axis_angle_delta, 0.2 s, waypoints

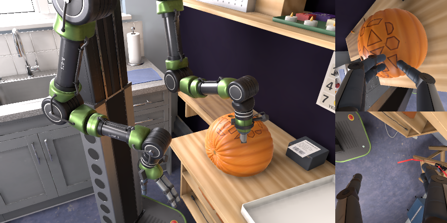R 258 -204 67, 30 -6 -95, 94 -14 31, 126, tips 0 -75 146, 12 74 147, -12 74 147. L 450 121 201, -9 59 -80, 37 -73 -58, 23, tips 0 21 146, 12 -20 147, -12 -19 146. Base. Camera 571 -719 778, -40 76 -52, 89 47 -1

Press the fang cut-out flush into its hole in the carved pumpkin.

right position: 0.0 0.0 0.0; rotation: -0.91 -0.42 0.06 0.1; index: 0.0 0.0 0.0; middle: 0.0 0.0 0.0
left position: -0.8 1.2 0.0; rotation: 0.34 0.66 0.67 0.1; gripper: 2.4; thumb: 0.0 0.1 0.0; index: 0.0 -0.1 0.0; middle: 0.0 0.0 0.0
base: 0.0 0.0 0.0
